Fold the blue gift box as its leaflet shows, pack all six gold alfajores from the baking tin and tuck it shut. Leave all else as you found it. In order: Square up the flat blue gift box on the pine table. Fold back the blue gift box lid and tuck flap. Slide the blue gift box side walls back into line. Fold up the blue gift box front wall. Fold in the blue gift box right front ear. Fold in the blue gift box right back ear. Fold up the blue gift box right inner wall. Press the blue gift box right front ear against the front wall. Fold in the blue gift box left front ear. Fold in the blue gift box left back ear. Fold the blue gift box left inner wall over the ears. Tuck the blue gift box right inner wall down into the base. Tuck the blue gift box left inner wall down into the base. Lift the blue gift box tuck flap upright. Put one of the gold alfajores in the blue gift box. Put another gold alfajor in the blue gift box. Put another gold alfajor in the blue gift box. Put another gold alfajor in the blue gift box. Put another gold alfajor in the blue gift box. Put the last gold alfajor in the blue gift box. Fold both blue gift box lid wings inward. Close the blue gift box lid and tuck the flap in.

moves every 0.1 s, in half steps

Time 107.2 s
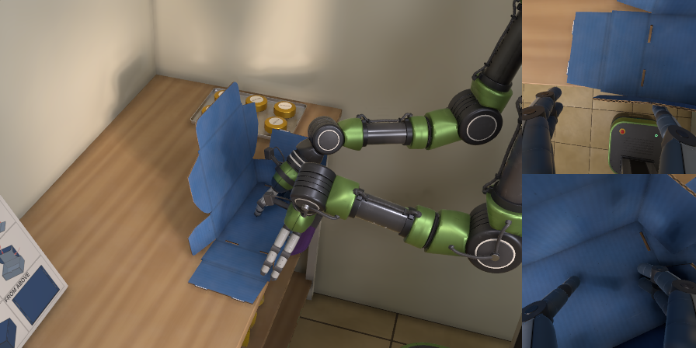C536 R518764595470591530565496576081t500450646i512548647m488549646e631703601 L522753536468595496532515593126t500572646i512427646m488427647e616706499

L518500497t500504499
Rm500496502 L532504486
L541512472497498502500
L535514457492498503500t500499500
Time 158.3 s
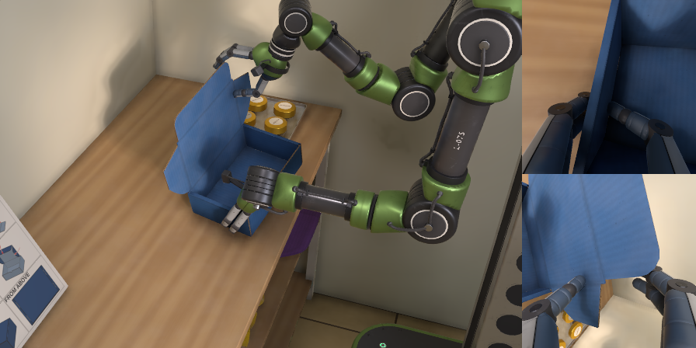C536 R490697626421555526449416520065t500458645i512540647m488541646e597700619 L495763575460588525542493591002t500505638i512486648m488485647e592706518

R534490509503504510500 L503500500498498501500
R548490514503504515500 L501500502494494502500
R549488516505504516500 L502500503489490506500
R550490518505504516500 L501500504485488506500
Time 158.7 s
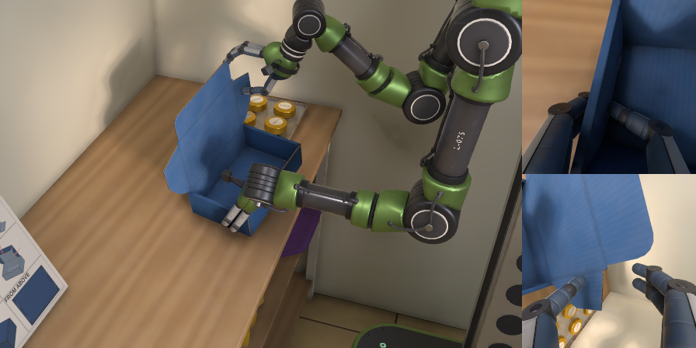C536 R497695628417549528455413520065t500458645i512540647m488541646e605703620 L495763575459588521539496592002t500504638i512486648m488485647e592706518

R546488516503504515500 L501500504485486506500
R534492509503504510500 L499502506485486506500
L498502504485484506500
L501502504483484507500
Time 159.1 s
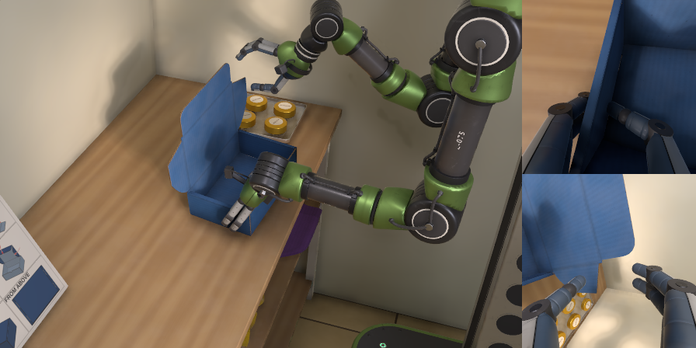C536 R503694630415542531462410519065t500458645i512540647m488541646e613704620 L495763575454588509532507595001t500504638i512486648m488485647e593706518

L498502504482484506500
L499504506484484505500
L498504504485486503500
L500502503490490503500
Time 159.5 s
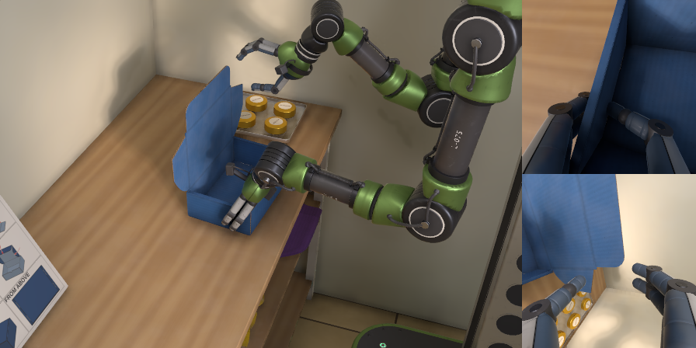C536 R503694631415542531462409519065t500458645i512540647m488541646e614704620 L494764576451587496522517596001t500504637i512486648m488485648e593706518

Lt500488494i500515494m500519492
hold
hold
hold
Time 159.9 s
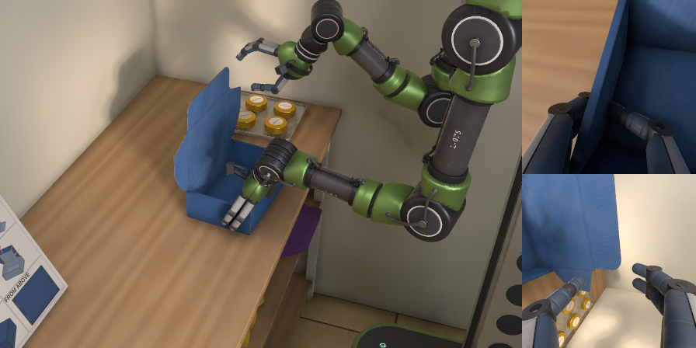C536 R503694631415542531462409519065t500458645i512540647m488541646e614704620 L494764576450586492520520596001t500504638i512486648m488485648e592706519

R457508499498498491500
R413518497500498483500
R390536499500498480500
R402550498502498486500
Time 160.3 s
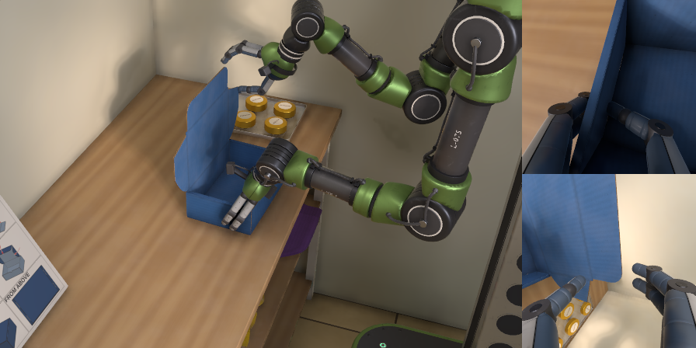C536 R492697630418548530455412519065t500458645i512540647m488541646e602701620 L494764576450586492520520596001t500504638i512486648m488485648e592706519

R440554497506498505500
R479550495511500529500
R509542496516500545500
R522534493519500553500
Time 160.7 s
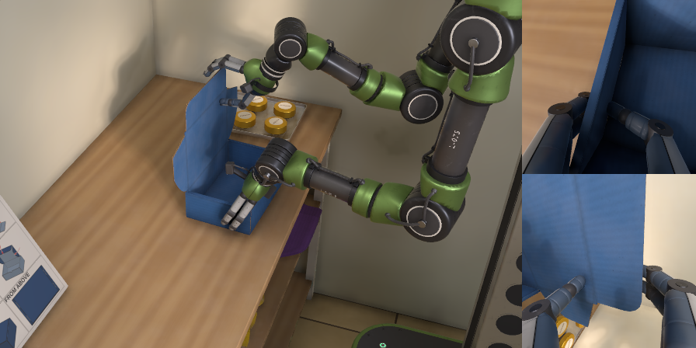C536 R484706630414538533464408514065t500458645i512540647m488541646e605702619 L494764576450586492520520596002t500504638i512486648m488485648e592706519

R526526491520498555500
R526526491522498556500
R524532492522498556500t500501500i500499500
R525536494523500558500t500504500i500495500m500495500
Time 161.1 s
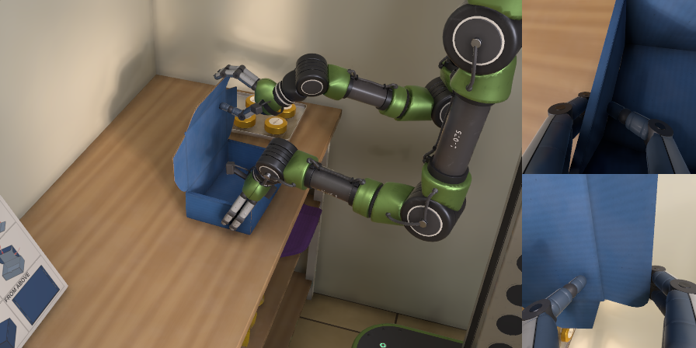C536 R487708629407506535495400502068t500460645i512545647m488545646e622706620 L494764576450586492520520596002t500504638i512486648m488485648e592706519

R527540493523500558500t500507500i500492500m500491500
R527542493522500556500 L502502499
R527548490519498553500t500503500m500492500
R527550490518496549500t500493500i500496500m500497500
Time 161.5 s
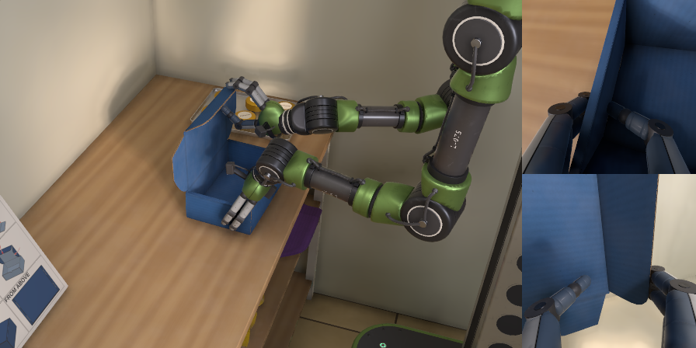C536 R491713628411471535527404489059t500466645i512543647m488542646e630706621 L494764576450586492520520596002t500504638i512486648m488485648e592706519

R524556489513496538500i500497500m500498500
R520560490507496522500i500497500
R514554492i500496500m500497501
R511536494
